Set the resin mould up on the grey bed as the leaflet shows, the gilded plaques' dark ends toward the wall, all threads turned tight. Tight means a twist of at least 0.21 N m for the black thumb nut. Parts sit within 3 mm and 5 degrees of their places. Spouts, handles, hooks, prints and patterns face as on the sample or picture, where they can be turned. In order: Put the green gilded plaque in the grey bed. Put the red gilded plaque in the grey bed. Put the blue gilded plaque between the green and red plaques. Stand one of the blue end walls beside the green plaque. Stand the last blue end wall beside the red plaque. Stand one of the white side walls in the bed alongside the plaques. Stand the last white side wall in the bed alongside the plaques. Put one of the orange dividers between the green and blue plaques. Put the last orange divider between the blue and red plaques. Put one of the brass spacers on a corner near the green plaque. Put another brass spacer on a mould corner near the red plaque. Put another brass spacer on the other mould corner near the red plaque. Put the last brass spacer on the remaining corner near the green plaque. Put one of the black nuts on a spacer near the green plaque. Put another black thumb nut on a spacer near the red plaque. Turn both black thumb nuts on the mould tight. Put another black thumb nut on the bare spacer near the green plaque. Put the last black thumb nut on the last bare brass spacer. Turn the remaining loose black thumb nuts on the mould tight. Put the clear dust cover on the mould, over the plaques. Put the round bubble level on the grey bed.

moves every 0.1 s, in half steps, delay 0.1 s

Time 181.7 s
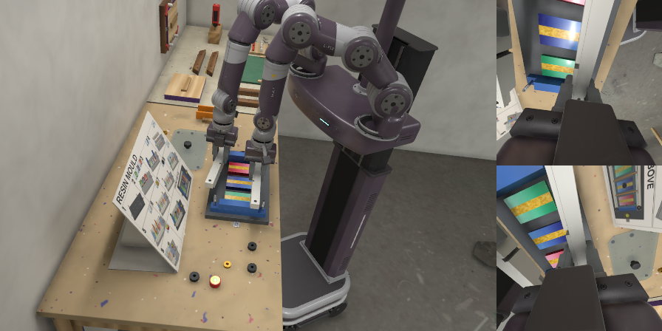C538 R502704510501600501401500516025e519580524 L533702490500600500600500493025e544576490

R503522497
R502510500500498500500
hold
hold
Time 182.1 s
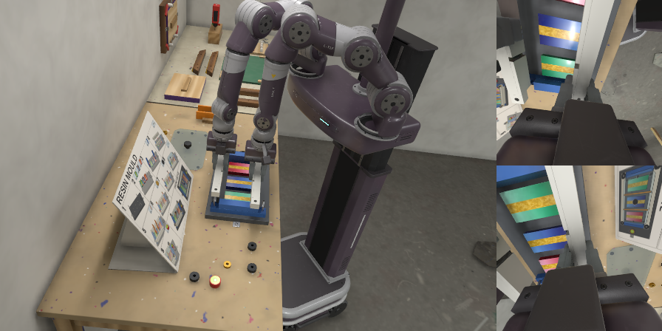C538 R502709508500600500400500505025e518584522 L533702490500600499600500493025e544576490

hold
R502498500
R502502502
R502504502498502498500
R502504500
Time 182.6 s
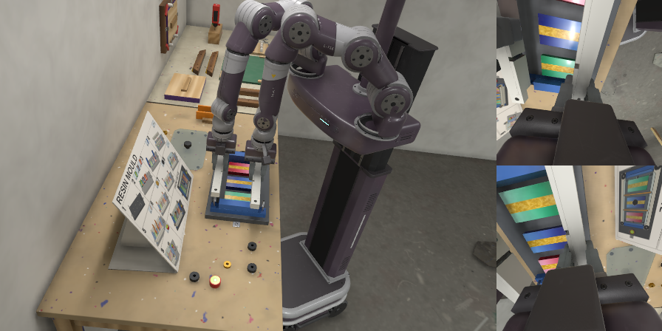C538 R501710508500600500400500505025e518585522 L533702490500600499600500493025e544576490

R502504500500500500500
R502502500
R504504501
R504506501
